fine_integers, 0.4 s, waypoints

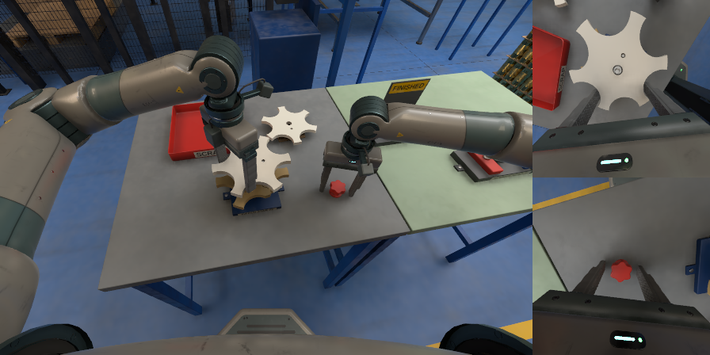R 506 -209 878, 0 0 -100, 20 98 0, 74. L 474 73 1000, 0 0 -100, -76 -65 0, 104. Base. Head 0 53. Camera 130 -1 1438, 60 0 -80, 0 -100 0
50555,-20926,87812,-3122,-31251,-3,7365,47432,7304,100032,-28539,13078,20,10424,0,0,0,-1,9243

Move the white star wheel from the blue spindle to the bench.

50569,-20937,88992,-2943,-31270,24,7379,47430,7249,101050,-28521,13160,-23,9415,-2,-2,0,75,9062
